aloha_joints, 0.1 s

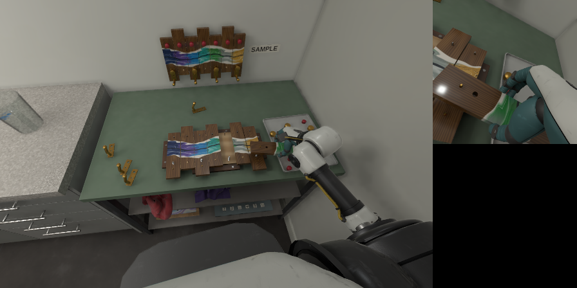R joints -13 40 119 24 -62 40, 410 -359 84, 8 17 -98, 96 -28 3, 49, tips 16 14 124, 24 79 125, 6 79 126, -10 43 56, -22 41 51. Torso joints 441. Base. Head -14 54. Camera 61 -23 685, 57 -14 -81, -24 -97 0
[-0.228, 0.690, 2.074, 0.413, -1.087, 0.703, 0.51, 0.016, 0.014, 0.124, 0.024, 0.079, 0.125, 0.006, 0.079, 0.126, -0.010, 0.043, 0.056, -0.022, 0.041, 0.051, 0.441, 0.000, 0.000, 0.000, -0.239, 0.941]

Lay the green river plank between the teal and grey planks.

[-0.137, 0.663, 2.044, 0.635, -1.110, 0.361, 0.36, 0.016, 0.033, 0.122, 0.023, 0.069, 0.124, 0.007, 0.069, 0.124, -0.010, 0.044, 0.055, -0.021, 0.041, 0.052, 0.441, 0.000, 0.000, 0.000, -0.241, 0.941]
